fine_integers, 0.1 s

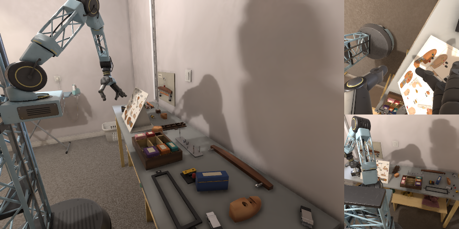R 477 372 203, -4 -25 -97, 96 26 -11, 73, tips 0 -49 176, 30 124 158, 0 47 178, -30 122 160. Camera 251 -1014 463, 48 83 -30, 86 -51 -2
47689,37242,20322,18134,23951,-3404,7251,0,-4916,17582,3034,12410,15760,0,4664,17788,-3034,12179,15960

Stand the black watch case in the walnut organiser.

49712,41636,19170,16595,23568,-3719,7267,0,-4952,17583,3034,12445,15744,0,4697,17792,-3034,12549,15601
